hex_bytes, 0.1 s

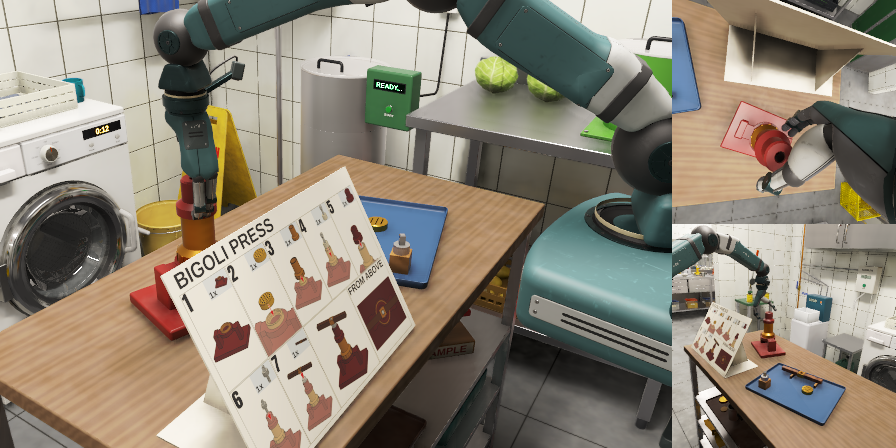R -209 393 932, -24 79 56, 29 61 -74, 80, tips 15 -1 124, 21 94 125, 4 95 125. Base. Camera 617, 1 44 90, 100 -3 0

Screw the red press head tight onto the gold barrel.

8148198237FA6AE63D2AB800800800800800800800800800800800800
